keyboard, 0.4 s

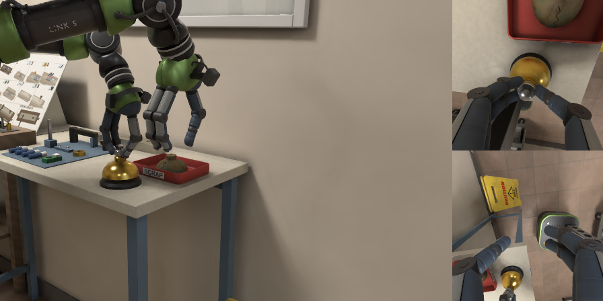R -81 159 706, -5 100 -5, -59 -7 -80, 50, tips 0 -34 145, 12 33 146, -12 33 147. L -232 234 916, -9 99 7, 80 11 -59, 15, tips 0 17 145, 12 -15 146, -12 -16 146. Base. Camera 1196, 1 24 97, 100 -4 0

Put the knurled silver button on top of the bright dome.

L> a1 s1 e41 x15
